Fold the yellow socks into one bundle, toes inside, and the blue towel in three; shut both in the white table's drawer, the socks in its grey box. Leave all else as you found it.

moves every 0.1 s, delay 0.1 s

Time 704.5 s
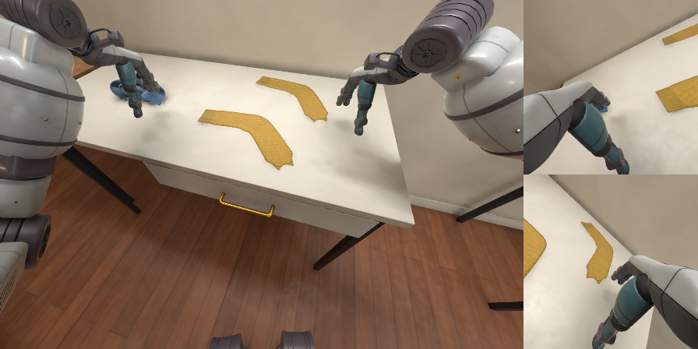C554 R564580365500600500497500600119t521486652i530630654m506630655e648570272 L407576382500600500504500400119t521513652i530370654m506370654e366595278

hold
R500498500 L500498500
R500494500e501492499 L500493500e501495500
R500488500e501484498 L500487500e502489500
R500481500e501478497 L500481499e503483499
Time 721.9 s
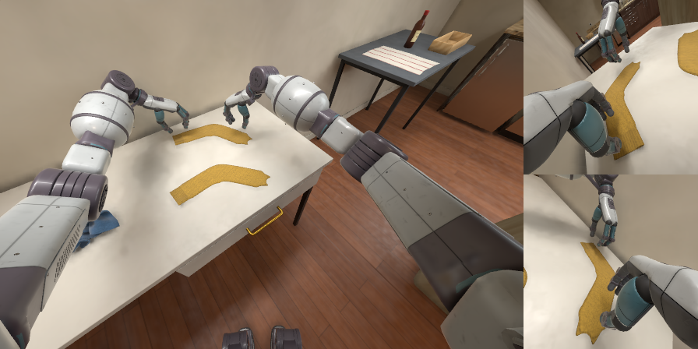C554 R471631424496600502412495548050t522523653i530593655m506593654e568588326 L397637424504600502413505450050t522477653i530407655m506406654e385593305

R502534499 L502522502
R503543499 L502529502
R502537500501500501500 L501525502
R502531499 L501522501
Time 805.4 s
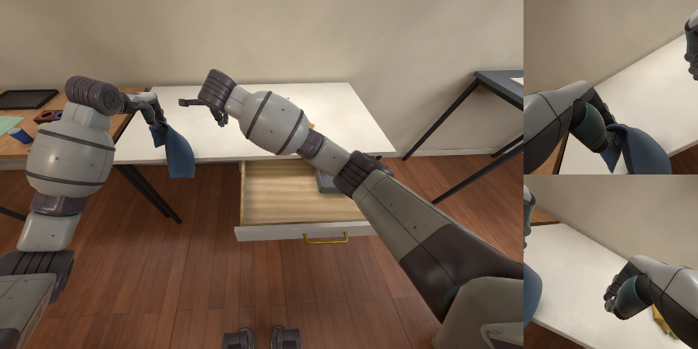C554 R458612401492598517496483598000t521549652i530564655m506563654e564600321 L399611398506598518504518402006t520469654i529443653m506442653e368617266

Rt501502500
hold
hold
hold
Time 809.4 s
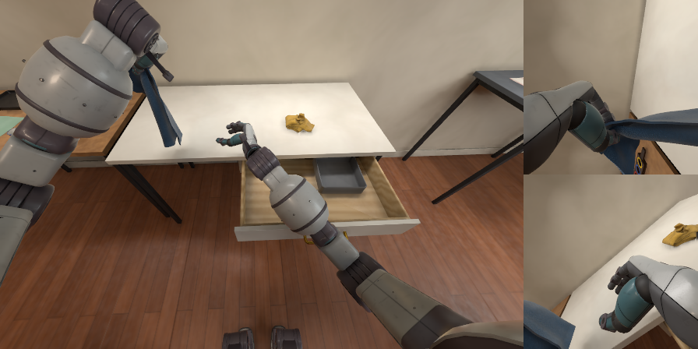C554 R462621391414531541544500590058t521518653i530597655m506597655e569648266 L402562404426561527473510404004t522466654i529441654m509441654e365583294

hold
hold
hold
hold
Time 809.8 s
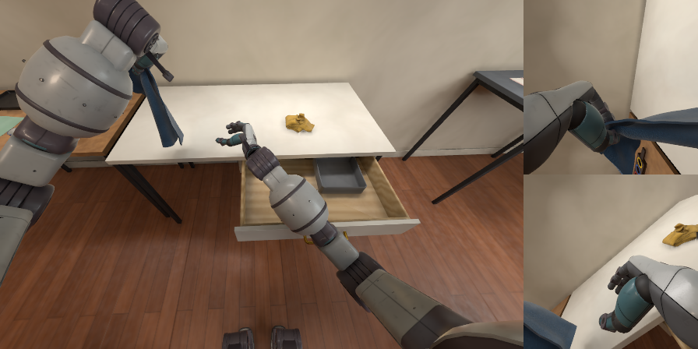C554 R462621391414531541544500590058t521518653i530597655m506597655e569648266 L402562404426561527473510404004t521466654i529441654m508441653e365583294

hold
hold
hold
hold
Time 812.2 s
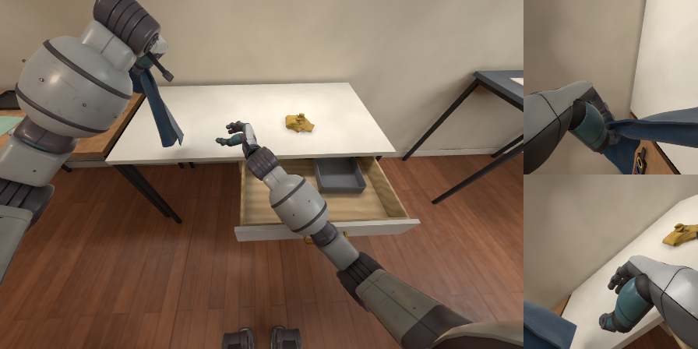C554 R462621391414531541544500590058t521518653i530597655m506597655e569648266 L402562404426561527473510404004t521466654i529441654m508441653e365583294

hold
hold
hold
hold
hold
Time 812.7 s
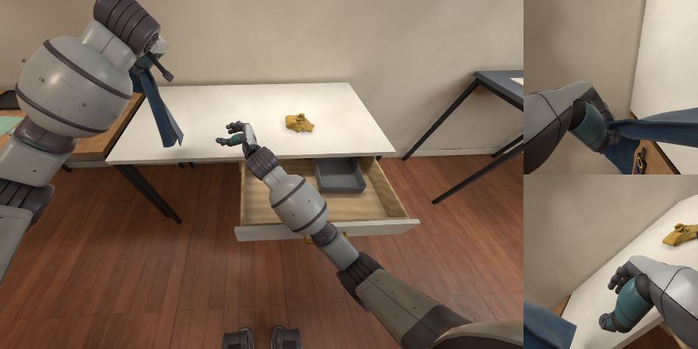C554 R462621391414531541544500590058t521518653i530597655m506597655e569648266 L402562404426561527473510404004t521466654i529441654m508441653e365583294

hold
hold
hold
hold
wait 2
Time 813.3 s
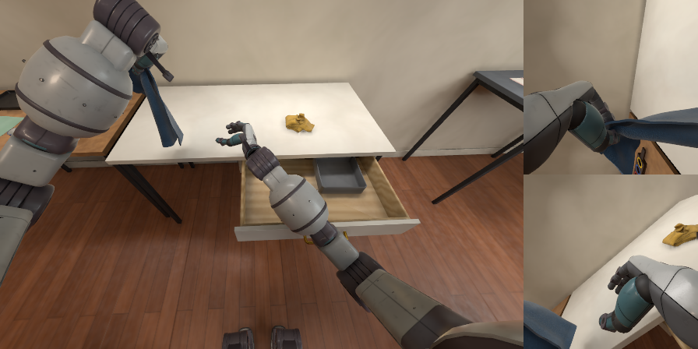C554 R462621391414531541544500590058t521518653i530597655m506597655e569648266 L402562404426561527473510404004t521466654i529441654m508441653e365583294

hold
R484497489500507500500e483505496
R469494478500514500500t500496500i500504500m500504500e467507495
R459491471500518499500t500493500i500507500m500507500e459505499
R458490473500518499500t500490500i500510500m500510500e458501505 L498499499
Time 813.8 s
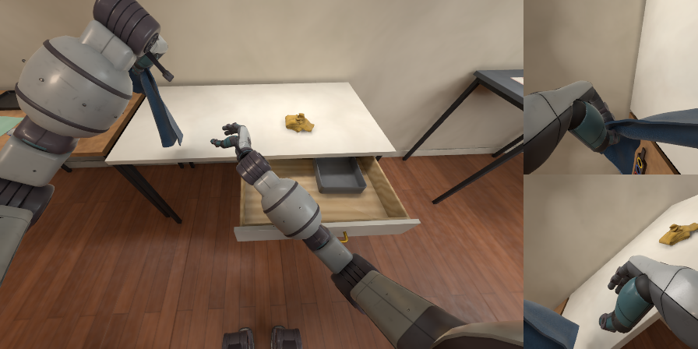C554 R456620387418531549551500586060t521518653i530598655m506598655e562649264 L402562404426561527473510404004t521466654i529441654m508441653e364583294

R459491474500518500500t500489500i500511500m500511500e447502499
R460492476500517500500t500489500i500511500m500511500e439502492
R459493480500515500500t500489500i500510500m500511500e445496501
R458493485500513500500t500491500i500508500m500509500e456487518
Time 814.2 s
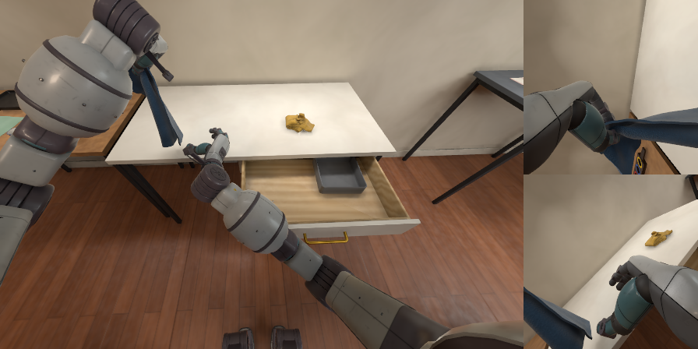C554 R440616377433531568571500570086t521505653i530612655m506611655e542650264 L402562404426561527473510404004t521466654i529441654m508441653e365583294

R458495490500512500500e464480530
R458496494500510499500e466476535
R458497496499509499500e465473535
R462497496499508500500e466473530
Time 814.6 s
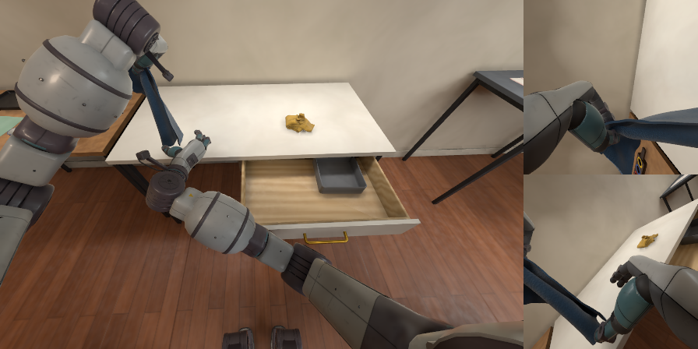C554 R423614374446530579582500557104t521496653i530620655m506620655e526643274 L402562404426561527473510404004t521466654i529441654m508441653e365583294

R475497497e478481519
hold
hold
hold
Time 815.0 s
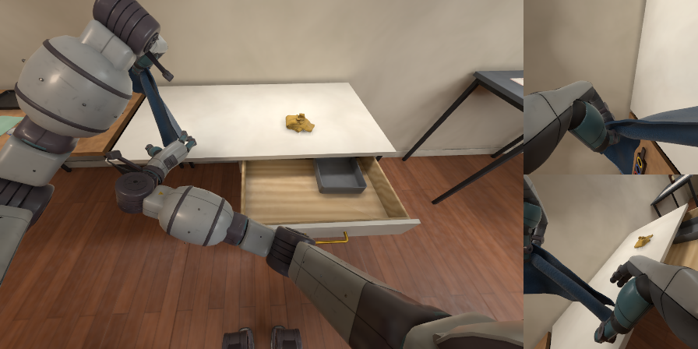C554 R413613373452530582586500550104t521496653i530620655m506620655e517635283 L402562404426562527473510404004t521466654i529441654m508441653e365583294

hold
hold
hold
R500501501
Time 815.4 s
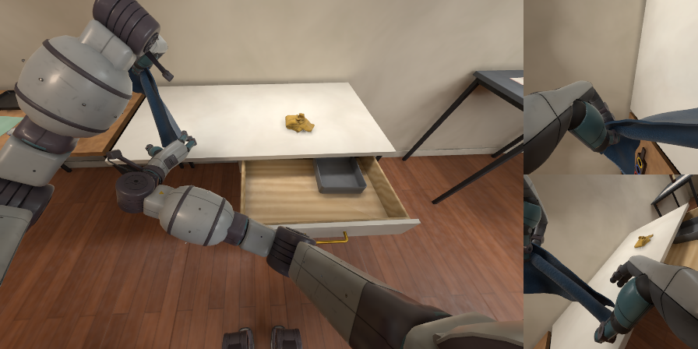C554 R413613373452530582586500551104t521496653i530620655m506620655e517636282 L402562404426561527473510404004t521466654i529441654m508441653e365583294

hold
R500500500
hold
hold
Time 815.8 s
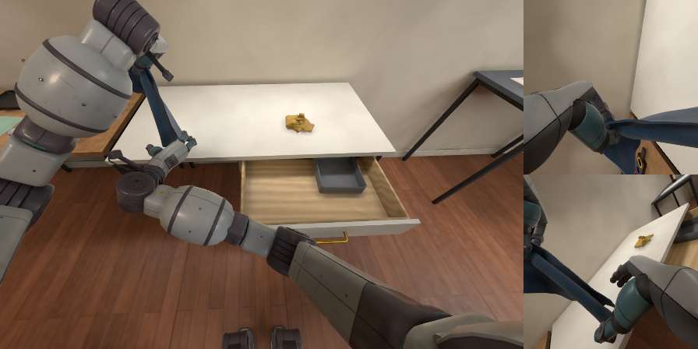C554 R413613373452531582586500551104t521496653i530620655m506620655e517636282 L402562404426561527473510404004t521466654i529441654m508441653e365583294

hold
hold
hold
hold
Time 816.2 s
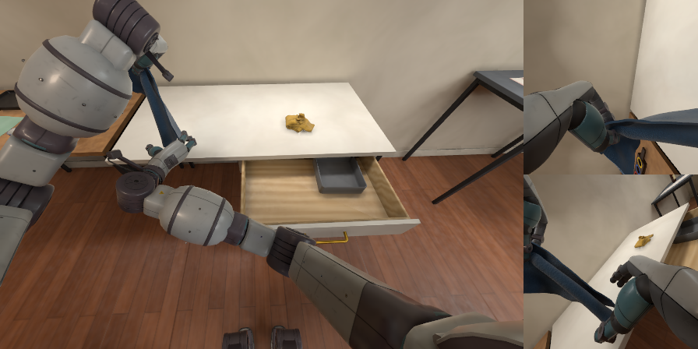C554 R413613373452531582586500551104t521496653i530620655m506620655e517636282 L402562404426562527473510404004t521466654i529441654m508441653e365583294

hold
hold
hold
hold
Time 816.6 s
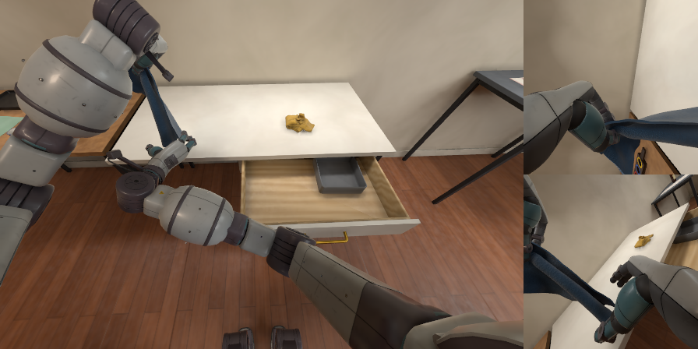C554 R413613373452531582586500551104t521496653i530620655m506620655e517636282 L402562404426561527473510404004t521466654i529441654m508441653e365583294

hold
hold
hold
hold
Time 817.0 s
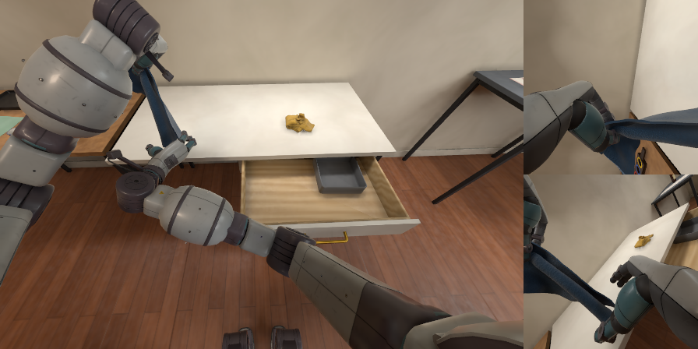C554 R413613373452531582586500551104t521496653i530620655m506620655e517636282 L402562404426561527473510404004t521466654i529441654m508441653e365583294

hold
hold
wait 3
R494504512e499488517
R488507524t500503500i500497500m500496500e498476532
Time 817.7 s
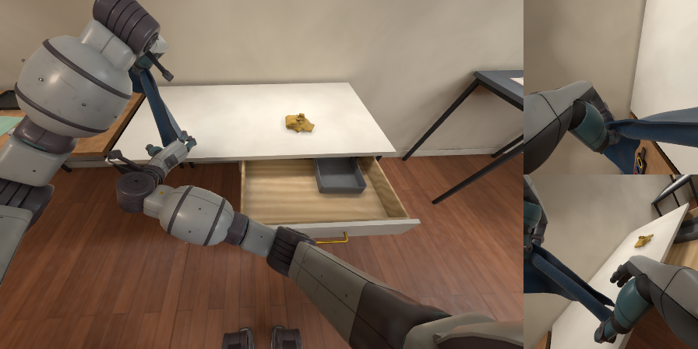C554 R413613373452531582586500551104t521496653i530620655m506620655e517636283 L402562404426561527473510404004t521466654i529441654m508441653e365583294

R487508531t500507500i500494500m500493500e497471535
R488509528t500510500i500491500m500490500e496474529
R490508524t500503500i500500499m500500499e496477525
R493506520t500508500i500495500m500497499e497479521
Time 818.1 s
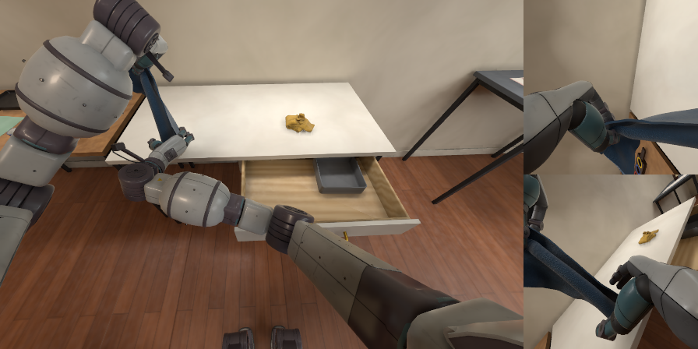C554 R408617385452530582586500550088t521504654i530612655m506612655e516625295 L402562404426562527473510404004t521466654i529441654m508441653e365583294

R496503512t500500499i500499500m500498500e498487513
Rt500503499i500495500m500495500e499494505
Rt500507500i500494500
Rt501521500i500486500m500493500
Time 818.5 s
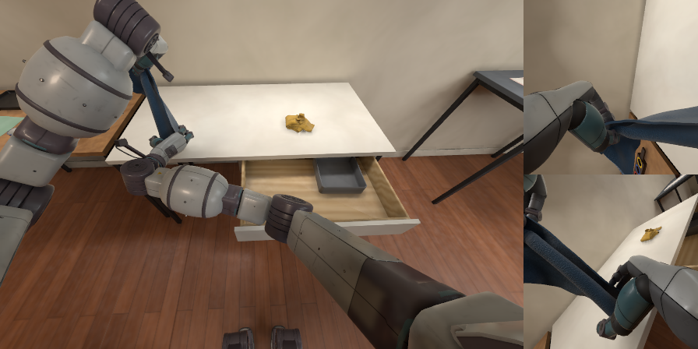C554 R406619390452530582586500551082t521507653i530609655m506609654e515620301 L402562404426562527473510404004t521466654i529441654m508441653e365583294

Rt500502500i500499500m500498500
Rt500499500i500500499m500496500
Rt499498500i500499500m500495500
Rt500503500i500495500
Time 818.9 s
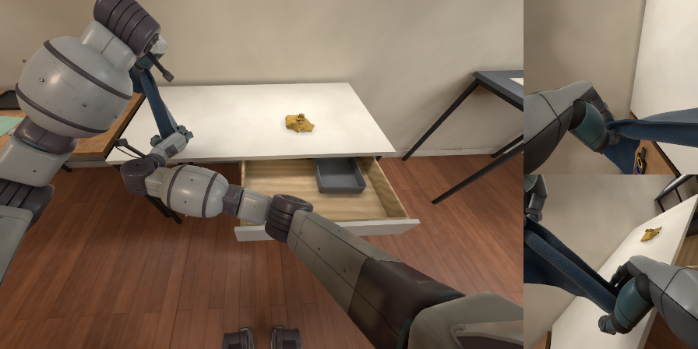C554 R406618390452530582586500551069t522515653i530604654m506605654e515620301 L402562404426562527473510404004t521466654i529441654m508441653e365583294

Rt500504500i500494500m500495500
Rt500504500i500495500m500495500
Rt500504500i500495500m500495500
Ri500495500m500495500
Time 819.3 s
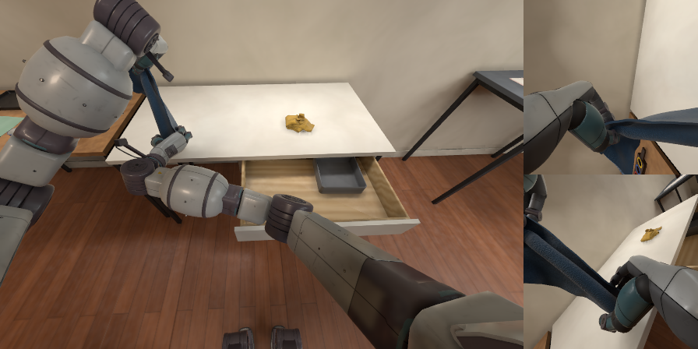C554 R406618390452530582586500551058t522519653i530597654m506598654e515620301 L402562404426561527473510404004t521466654i529441654m508441653e365583294

Rt500503500i500495500m500495500
Rt500504500i500495500m500495500
Ri500495500m500495500
Rt500504500i500496500m500495500
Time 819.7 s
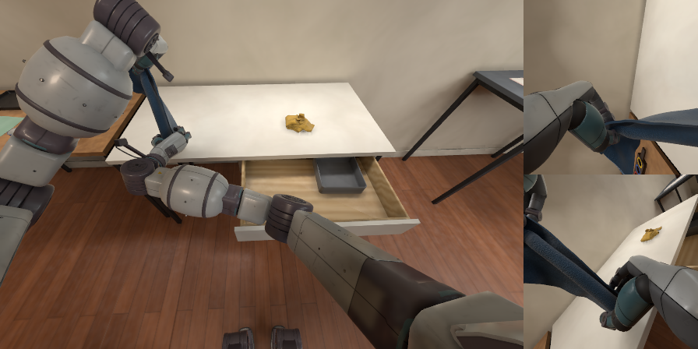C554 R406618390452531582586500551047t522523653i530590654m506591654e515620301 L402562404426561527473510404004t521466654i529441654m508441653e365583294

Rt500504500i500496500m500495500
Rt500504500i500496500m500495500
Rt500504500i500496500m500495500
Rt500504500i500496500m500495500
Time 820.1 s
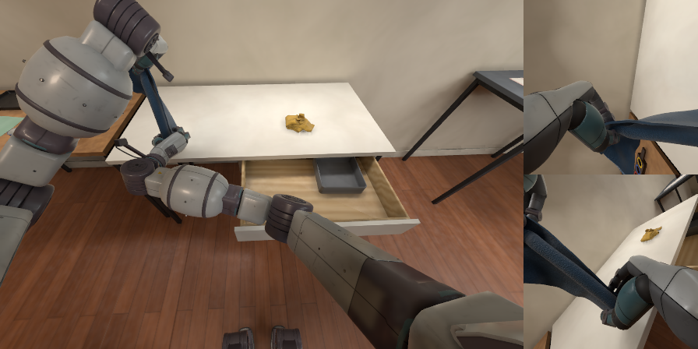C554 R406618390452531582586500551037t522528653i530585654m506585654e515620301 L402562404426561527473510404004t521466654i529441654m508441653e365583294

Rt500505500i500496500m500495500
Rt500505500i500496500m500495500
Rt499505500i500495500m500495500
Rt499505500i500495500m500495500
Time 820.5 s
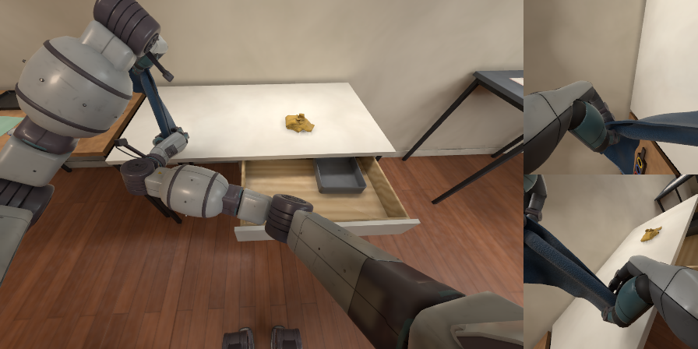C554 R406618390452530582586500551027t522533653i530581654m506579654e515620301 L402562404426561527473510404004t521466654i529441654m508441653e365583294

Rt500505500i500495500m500495500
Rt500505500i500495500m500495500
Rt500505500i500495500m500495500
Rt500505500i500495500m500495500
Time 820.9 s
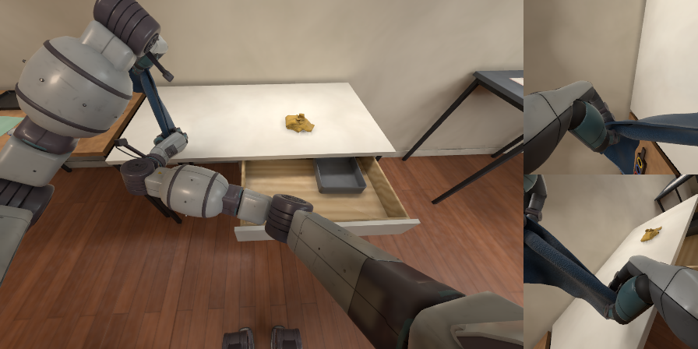C554 R406618390452530582586500551013t521539653i530574655m506572654e515620301 L402562404426561527473510404004t521466654i529441654m508441653e365583294

Rt500505500i500495500m500495500
Rt500506500i500494500m500495500
Rt500507500i500493500m500494500
Rt500503499i500492499m500493499
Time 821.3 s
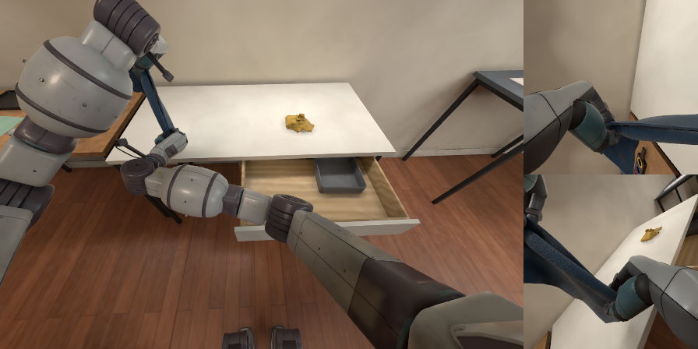C554 R406618390452530582586500551007t521542654i530570656m506568656e515620301 L402562404426561527473510404004t521466654i529441654m508441653e365583294

Rt500506498i500491498m500495498
Rt502522493i499485495m501492496
Rt504537487i499478491m501489494
Rt505545481i499473487m501486492
